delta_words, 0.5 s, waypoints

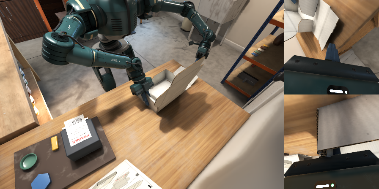R 65 581 412, 40 80 -45, 76 0 66, 9. L 365 568 686, -35 72 -60, 37 69 62, 0. Base. Camera 610, 4 78 62, 100 -5 0

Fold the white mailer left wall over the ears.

R down 6 near 1 tipnear 1 tipright 1 close 9 L left 30 down 20 near 19 tipnear 1 ccw 1 tipleft 1 open 1 B500500500
